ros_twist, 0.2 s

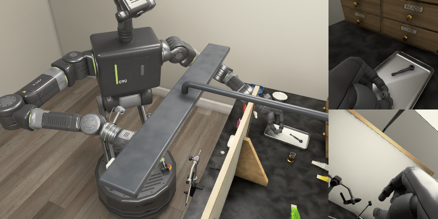R 593 -49 953, 43 48 -77, 57 52 64, 5, tips 15 32 125, 16 61 126, 7 44 75, -10 40 66, -22 39 59. L 463 569 772, 60 6 -80, 11 -99 0, 3, tips 16 -34 124, 16 -58 126, 7 -45 62, -10 -43 56, -22 -42 51. Camera 1148 -219 1597, -74 27 -61, 34 94 0

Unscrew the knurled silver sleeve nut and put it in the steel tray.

right_twist: {linear: {x: 0.000, y: 0.000, z: 0.000}, angular: {x: 0.00, y: 0.00, z: 0.00}}
right_gripper: {position: 0.005}
right_thumb: {thumb_x: 0.000, thumb_y: 0.000, thumb_z: 0.000}
right_index: {index_x: 0.000, index_y: 0.000, index_z: 0.000}
right_middle: {middle_x: 0.000, middle_y: 0.000, middle_z: 0.000}
right_ring: {ring_x: 0.000, ring_y: 0.000, ring_z: 0.000}
right_little: {little_x: 0.000, little_y: 0.000, little_z: 0.000}
left_twist: {linear: {x: 0.004, y: -0.001, z: -0.019}, angular: {x: 0.00, y: 0.00, z: 0.00}}
left_gripper: {position: 0.000}
left_thumb: {thumb_x: 0.000, thumb_y: 0.000, thumb_z: 0.000}
left_index: {index_x: 0.000, index_y: 0.000, index_z: 0.000}
left_middle: {middle_x: 0.000, middle_y: 0.000, middle_z: 0.000}
left_ring: {ring_x: 0.000, ring_y: 0.000, ring_z: 0.000}
left_little: {little_x: 0.000, little_y: 0.000, little_z: 0.000}
